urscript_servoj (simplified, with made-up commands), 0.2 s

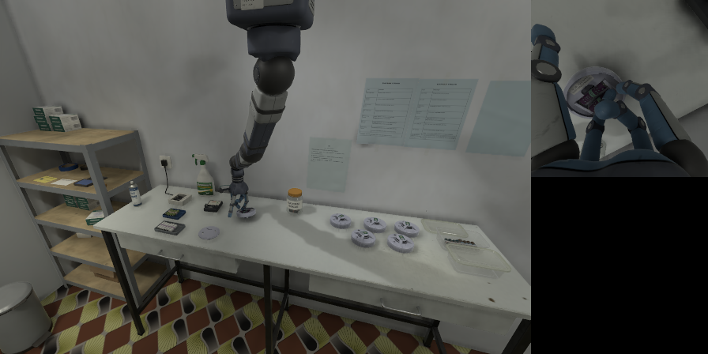R joints -39 31 39 0 -70 45, 346 281 50, 0 0 -100, 99 -11 0, 67, tips 0 -103 138, 5 0 146, 0 -21 94, -16 -3 150. Torso joints 641. Base. Camera -659 -171 693, 88 27 -40, 28 -96 -2
servoj([-0.6823, 0.5497, 0.6762, -0.0003, -1.2258, 0.7940])
rq_move(142)
set_thumb([0.000, -0.103, 0.138])
set_index([0.005, 0.000, 0.146])
set_middle([0.000, -0.021, 0.094])
set_ring([-0.016, -0.003, 0.150])
set_torso([0.641])
set_base([0.000, 0.000, 0.0000])

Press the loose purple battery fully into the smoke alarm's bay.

servoj([-0.6815, 0.5173, 0.8005, -0.0018, -1.3173, 0.7951])
rq_move(143)
set_index([0.005, -0.001, 0.146])
set_middle([0.000, -0.020, 0.094])
set_ring([-0.010, 0.001, 0.148])
set_base([0.000, 0.000, 0.0001])
